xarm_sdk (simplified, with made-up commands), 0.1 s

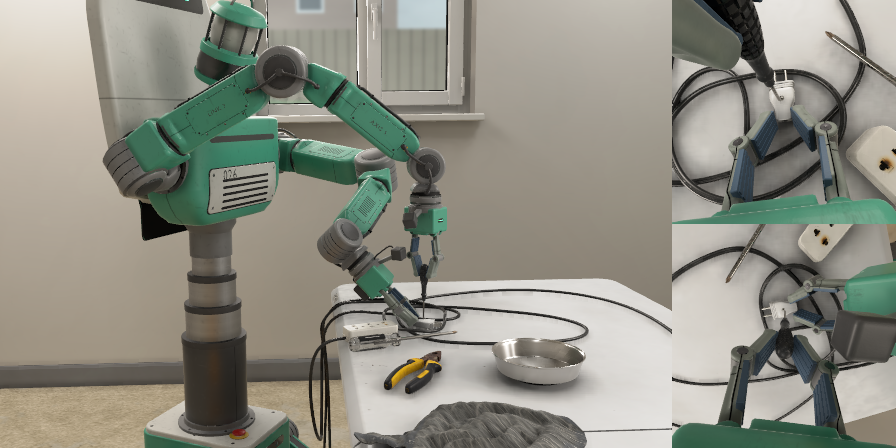R 585 -87 856, 0 0 -100, -96 29 0, 16. L 559 -97 758, 68 14 -72, 20 -98 0, 17. Base. Camera 1001 -1444 1168, -41 90 -15, 91 41 -1
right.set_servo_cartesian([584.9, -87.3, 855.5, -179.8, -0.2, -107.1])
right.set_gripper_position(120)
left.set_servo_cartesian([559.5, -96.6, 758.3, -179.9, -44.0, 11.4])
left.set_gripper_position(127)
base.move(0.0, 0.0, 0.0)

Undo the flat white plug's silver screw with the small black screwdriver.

right.set_servo_cartesian([583.0, -87.9, 853.9, -179.8, -0.1, -79.1])
right.set_gripper_position(56)
left.set_servo_cartesian([559.5, -96.9, 758.0, -179.9, -43.9, 11.4])
left.set_gripper_position(72)
base.move(-0.1, -0.1, 0.0)
